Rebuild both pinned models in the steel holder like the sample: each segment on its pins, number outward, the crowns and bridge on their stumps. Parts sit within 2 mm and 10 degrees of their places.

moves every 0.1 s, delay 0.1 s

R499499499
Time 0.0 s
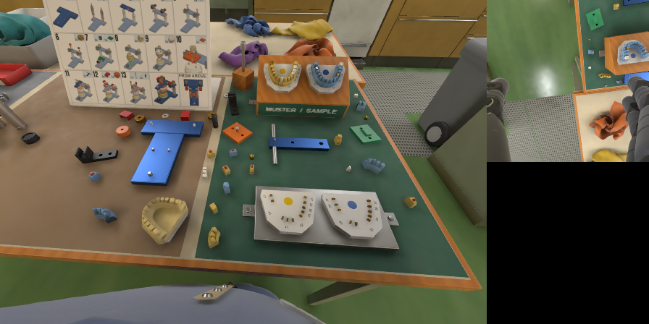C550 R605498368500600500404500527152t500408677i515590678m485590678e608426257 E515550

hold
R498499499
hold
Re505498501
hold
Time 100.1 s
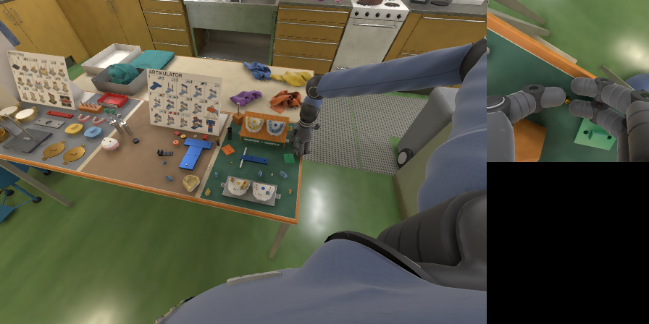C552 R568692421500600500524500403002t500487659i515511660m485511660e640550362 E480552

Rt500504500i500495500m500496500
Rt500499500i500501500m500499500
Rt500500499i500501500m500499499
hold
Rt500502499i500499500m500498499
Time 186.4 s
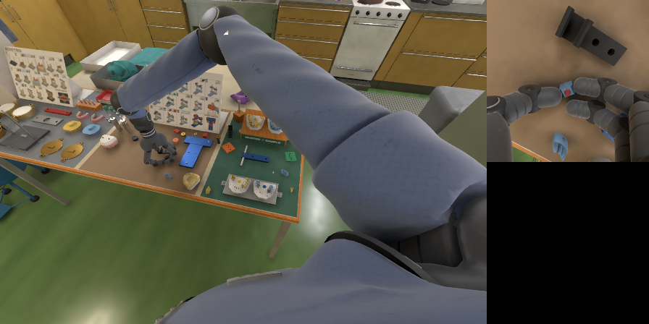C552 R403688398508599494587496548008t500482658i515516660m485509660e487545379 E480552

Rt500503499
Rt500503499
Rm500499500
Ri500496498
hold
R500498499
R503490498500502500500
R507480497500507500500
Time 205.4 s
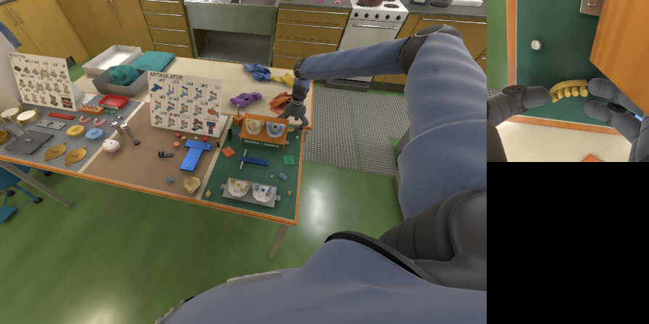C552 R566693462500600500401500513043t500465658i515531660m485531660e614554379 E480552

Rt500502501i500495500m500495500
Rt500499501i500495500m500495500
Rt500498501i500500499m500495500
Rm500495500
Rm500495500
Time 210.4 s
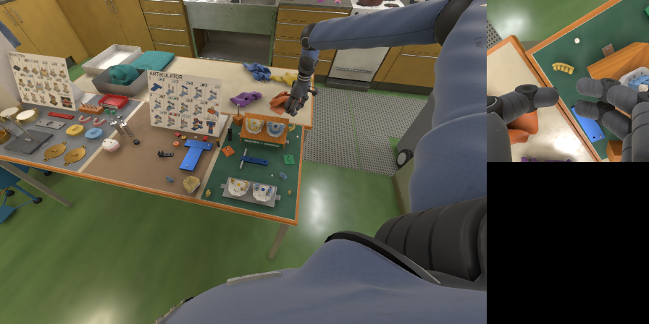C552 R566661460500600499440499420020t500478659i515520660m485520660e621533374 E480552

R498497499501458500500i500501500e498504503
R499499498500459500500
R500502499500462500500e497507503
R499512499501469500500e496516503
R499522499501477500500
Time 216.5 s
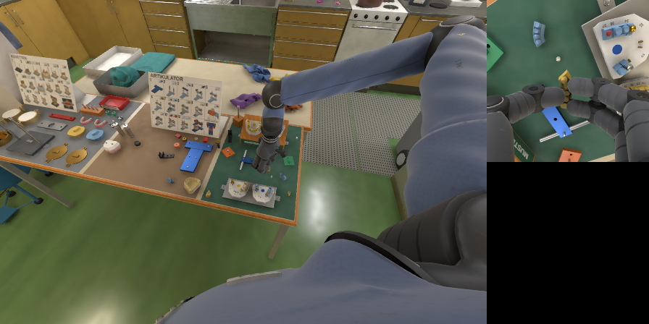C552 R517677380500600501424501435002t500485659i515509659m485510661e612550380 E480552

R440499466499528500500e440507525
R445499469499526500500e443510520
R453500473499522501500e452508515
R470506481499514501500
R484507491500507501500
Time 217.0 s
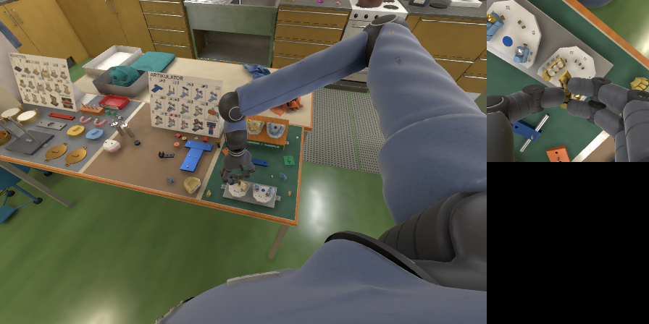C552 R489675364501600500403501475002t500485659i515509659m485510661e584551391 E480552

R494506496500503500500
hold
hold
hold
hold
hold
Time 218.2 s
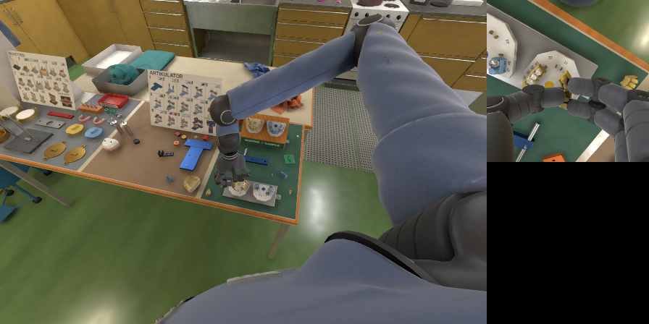C552 R487677363501600500402501479002t500485659i515509660m485510661e581553391 E480552

R499503500500501501500
R500508501499502502500
R500509500
R500508499
R499506499
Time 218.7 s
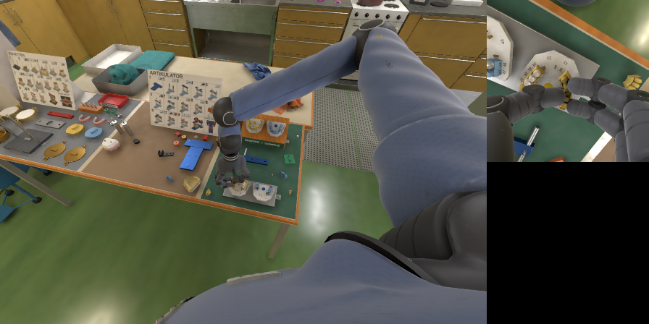C552 R487681363499600499402499481002t500485659i515509660m485510661e583556391 E480552

R499503499
R500500499
R500499499
R500499500
R499500500
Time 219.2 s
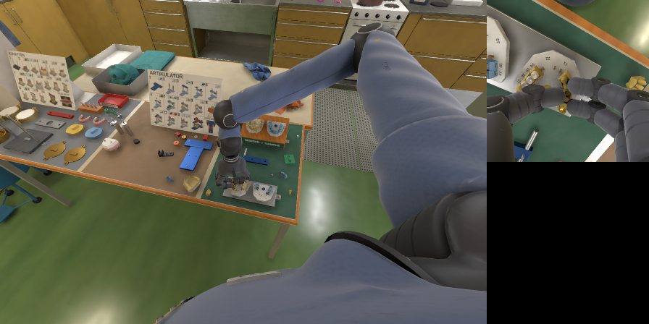C552 R487683363499600499402499481002t500485659i515509660m485510661e583557391 E480552

hold
hold
R500499498
hold
hold
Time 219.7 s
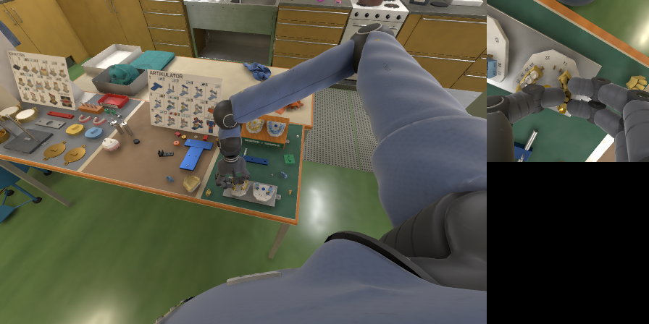C552 R487683363499600499402499481002t500485659i515509660m485510661e583557391 E480552

R499500499
R499502499
R499502499
R500501499
hold
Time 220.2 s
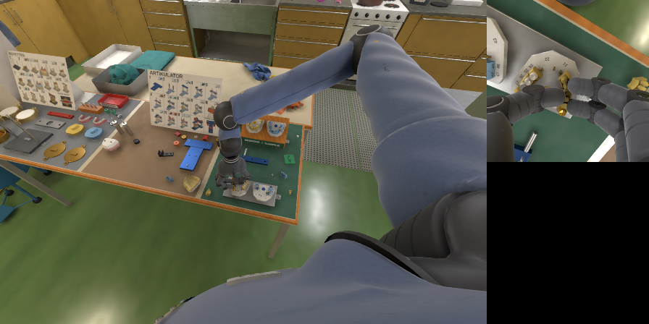C552 R487684363499600499402499481002t500485659i515509660m485510661e583558391 E480552

hold
Rt500502499m500497499
Rt500500501i500499500m500499500
Rt500498500i500502500m500502500
Rt500497500i500503500m500503500
Rt500495500i500505500m500505500
Rt500496500i500507500m500507500
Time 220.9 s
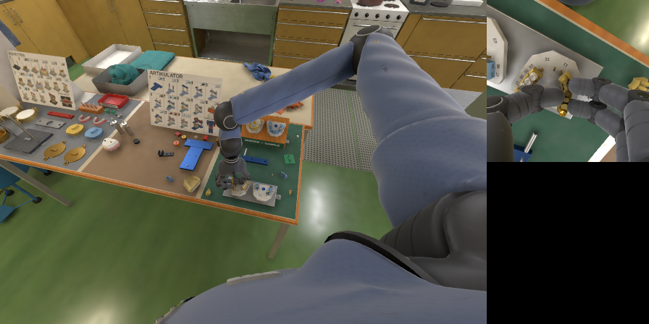C552 R487684363499600499402499481006t500483659i515511660m485512661e583558391 E480552

Rt500499500
hold
hold
hold
R499494499
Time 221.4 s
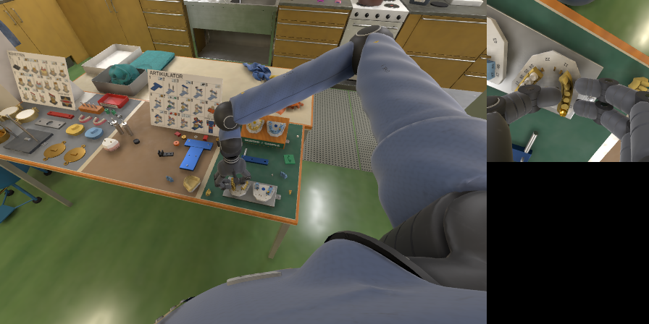C552 R487684363499600499402499481014t500481659i515517660m485518661e583558391 E480552

R499487499m500500499
R502477500t500498499i500502500m500501499
R506468502500501499500t500498500m500501500e512478498
R516468510500505499500t500499500i500501500e524476494
R531477521500509500500e541480488
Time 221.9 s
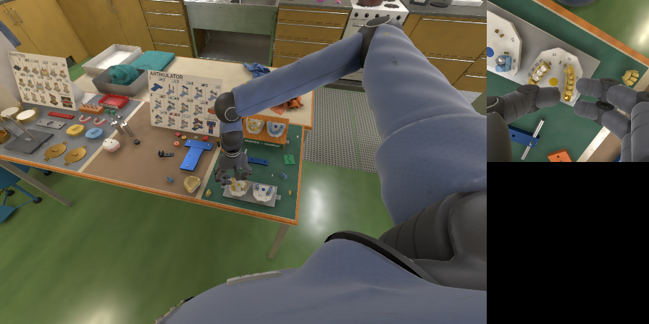C552 R490676366499600500401499484017t500480659i515519660m485519660e589553389 E480552

R545489528500512500500e557493481
R553495532500514500500e561500476
R554496535500514499500e558498474
R554499535500514499500e553499473
R553499535500515499500e549501472
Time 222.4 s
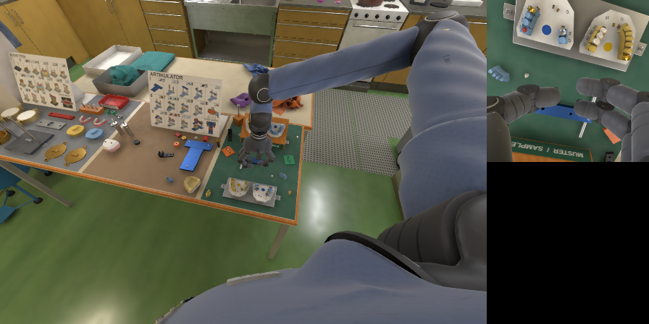C552 R518669384499600499400499509017t500480659i515519660m485519660e618546377 E480552

R554497535501515499500e545499472
R555498535501515499500e541500473
R554499535501515499500e536501474
R554501536500515499500e531503476
R553500538500515499500e526504478
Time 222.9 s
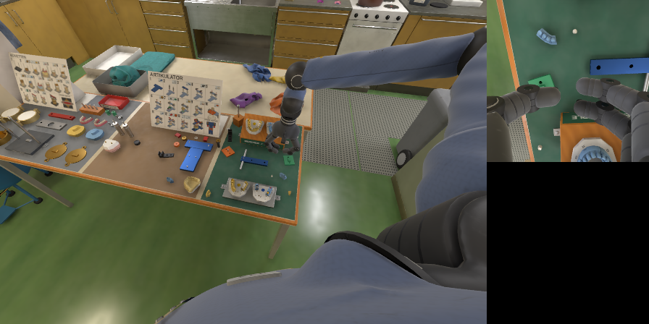C552 R547670404499600499407499537017t500480659i515519660m485519660e640547362 E480552

R550497541501514499500e519501483
R548498543501514499500e512501489
R543497548501515499500e504500497
R537499552501515499500e494501506
R530501556501514499500e486501513
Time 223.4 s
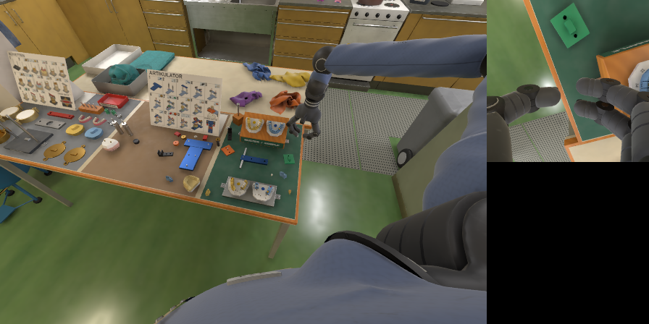C552 R572671429499600499421500562017t500480659i515519660m485519660e645548358 E480552

R524503558501513499500
R519510552501511498500
R512521538502508499500
R506530522502505499500
R501528508
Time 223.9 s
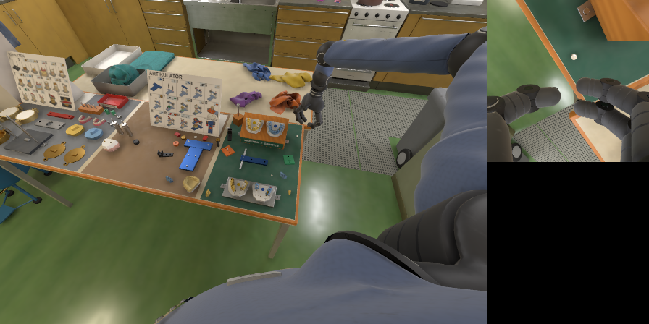C552 R582679453499600499434501575017t500480659i515519660m485519660e634551366 E480552

R498519500
R498508498
R498501498
hold
hold
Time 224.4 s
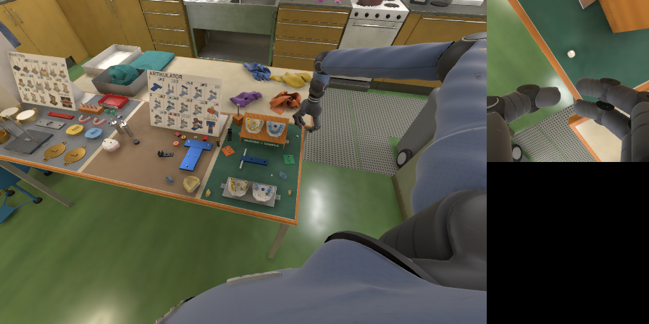C552 R582684453500600500434500575017t500480659i515519660m485519660e633554367 E480552

hold
R493504494e495502503
R486510489e494505504
R483515486e494508504
R484518485
R489514491
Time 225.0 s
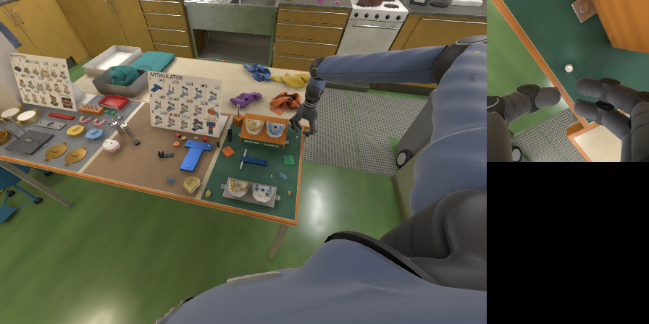C552 R577691449500600500434500575017t500480659i515519660m485519660e631557368 E480552

R495511496
R499505498
hold
hold
R500499498
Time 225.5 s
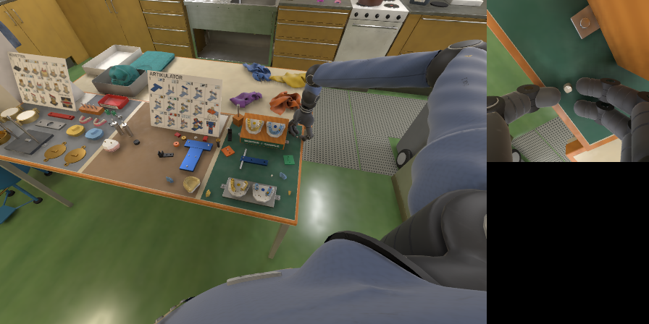C552 R575695448500600500434500575017t500480659i515519660m485519660e631559369 E480552

hold
R499499499
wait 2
Rt500504500i500496500m500496500
Rt500505500i500495500m500495500
Ri500495500m500495500
Rt500503500i500495500m500495500
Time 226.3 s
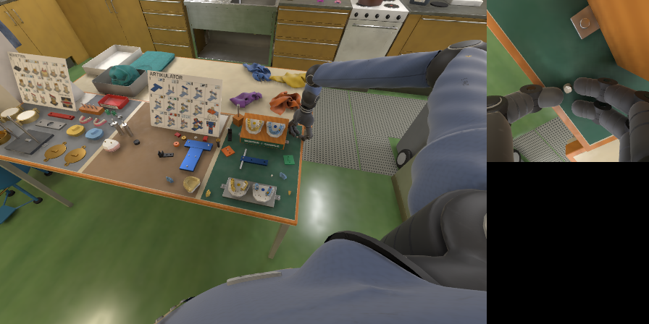C552 R575695448500600500434500575008t500484658i515515660m485514660e631559369 E480552

Rt500503500i500495500m500495500
Rt500503500i500495500m500495500
Rt500501500i500499500m500495500
Rt500500499m500501500
Rm500502500
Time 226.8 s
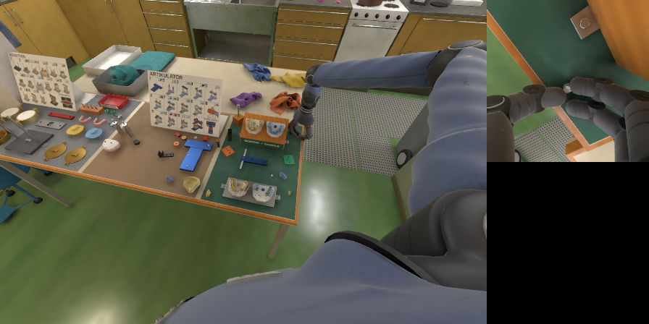C552 R575695448500600500434500575002t500486658i515512660m485508660e631559369 E480552

hold
R500499498t500501500i500498500m500499500
Rm500499500
hold
R500498499
R500491499
R499483499
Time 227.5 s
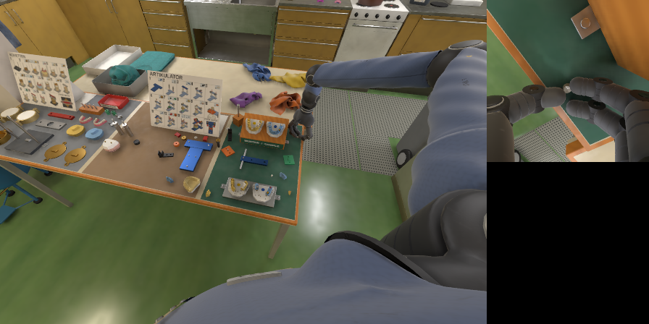C552 R575694448500600500434500575002t500486659i515511661m485509660e631558368 E480552

R499475498
R499471498
R499469499
R499469498e501488500
R498467495
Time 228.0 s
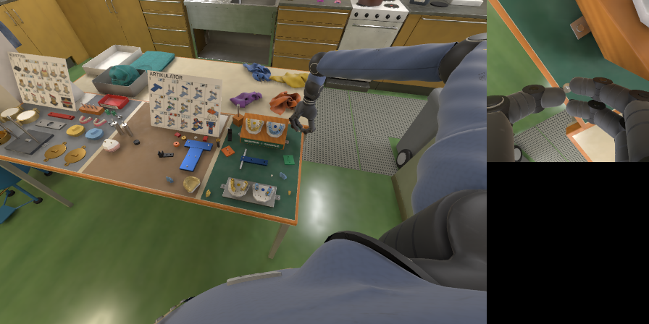C552 R575681448500600500434500575002t500486659i515511661m485509660e635553366 E480552

R497466488
R496473469499501500500
R493480454
R491489442500502500500
R489496435
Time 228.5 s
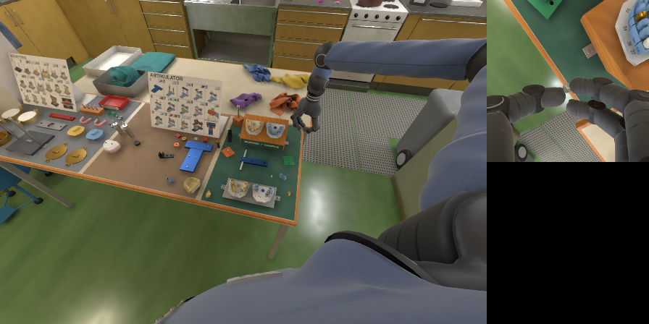C552 R572669430500600501435499576002t500486659i515511661m485509660e646550357 E480552

R484499434499502500500e519500482
R480499436498502500500e514499487
R475499438498502500500e508502491
R470499439498502500500e503504497
R464498442499502501500e496503505
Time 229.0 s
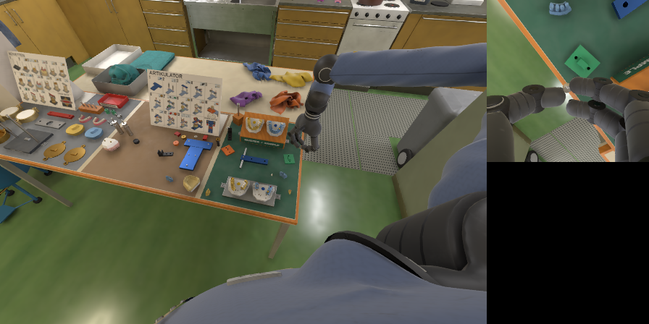C552 R561664396500600501438499579002t500486659i515511661m485509660e652545350 E480552

R459498445499502501500e488502513
R454500449498502500500e478501522
R452502452498502500500e471504528
R453503456e468506528
R459507461499501501500e469509525
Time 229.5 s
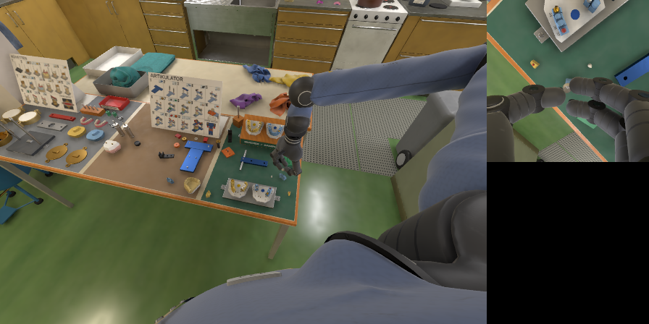C552 R538669370501600501441500581002t500486659i515511661m485509660e639551364 E480552

R472516474499502501500
R487527486
R496528494
R499524497
R499513499
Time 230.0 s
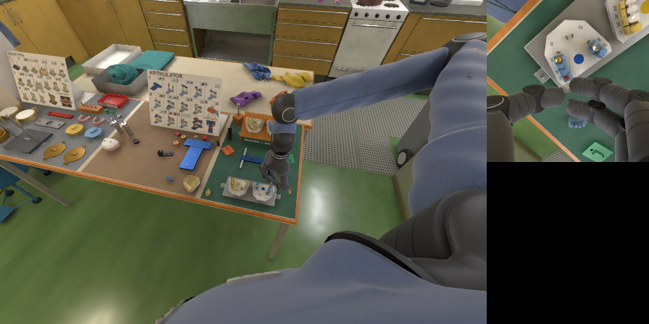C552 R530680362500600500442500582002t500486659i515511661m485509660e630557370 E480552

hold
hold
hold
R500502498
R500506497
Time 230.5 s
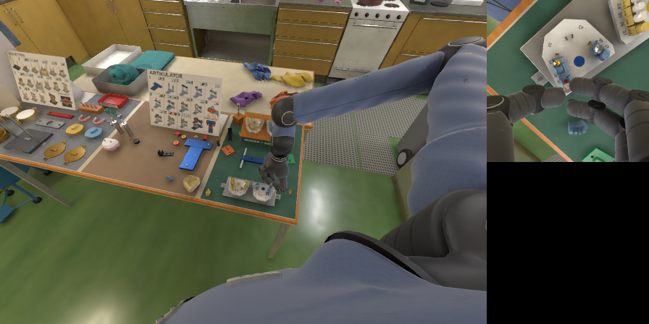C552 R530681362500600500442500582002t500486659i515511661m485509660e630558370 E480552

R500505498
R499502499500499500500
R499501498
R499501498
R499501499
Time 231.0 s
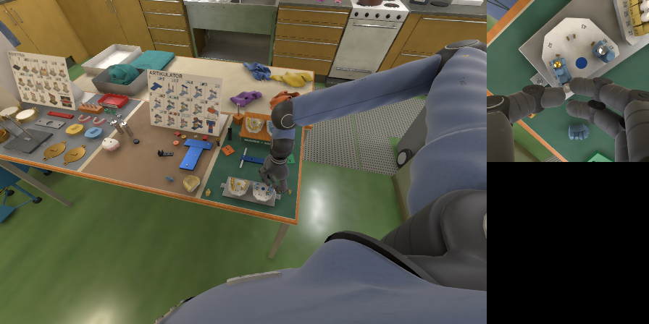C552 R530684362500600500441500581002t500486659i515511661m485509660e630559370 E480552

R499501499
hold
hold
hold
Ri500499499
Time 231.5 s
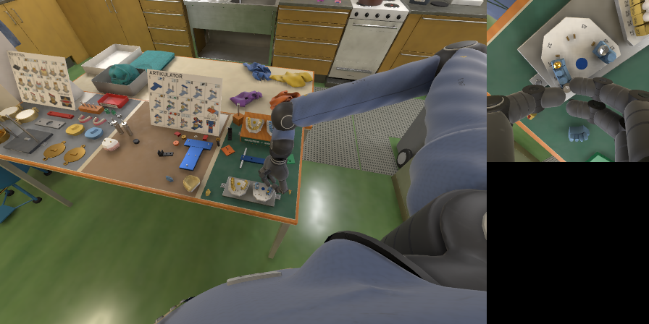C552 R530684362500600500441500581002t500486659i515511661m485509660e629559370 E480552

Rt500500499i500499500
Rt500498500i500502500m500502500
Rt500497500i500503500m500503500
Rt500496500i500505500m500505500
Ri500505500m500506500
